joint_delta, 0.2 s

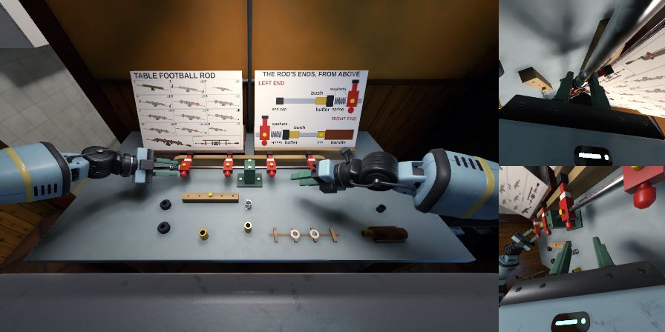R joints 94 64 -101 120 -101 27 63, 453 -161 1010, 40 66 -64, 7 -72 -69, 41. L joints 105 62 -122 92 -20 27 49, 532 280 979, 41 -71 -56, 81 1 59, 32. Torso joints 503. Base. Head 0 46. Camera 113 0 1429, 69 0 -72, 0 -100 0

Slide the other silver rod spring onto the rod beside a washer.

R488424497522325539500500 L535523480531481500523500 B500500500
